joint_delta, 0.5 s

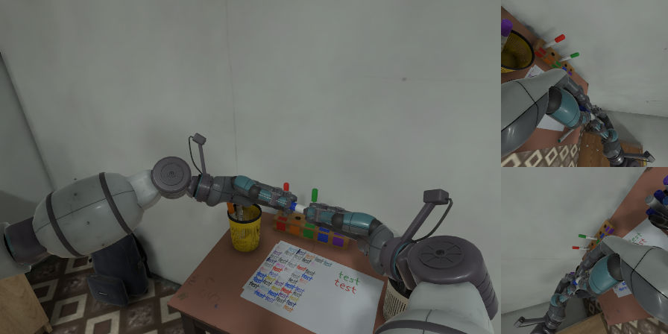R joints 15 23 -6 93 86 -62 50, 620 -125 250, -10 99 0, 81 8 -58, 3, tips 22 45 152, 34 69 154, 8 68 154. L joints 12 13 -20 103 56 -43 74, 617 -56 252, 12 -99 0, -82 -10 57, 5, tips 21 -44 153, 34 -66 154, 9 -72 154. Torso joints 561. Base. Camera 182 -328 595, 68 58 -45, 64 -77 -2

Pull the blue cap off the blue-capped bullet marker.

R501506507494510494493497t502521492i497489495m500491496 L500500500500500500500495t501480492i498507497m499512494 B500500500
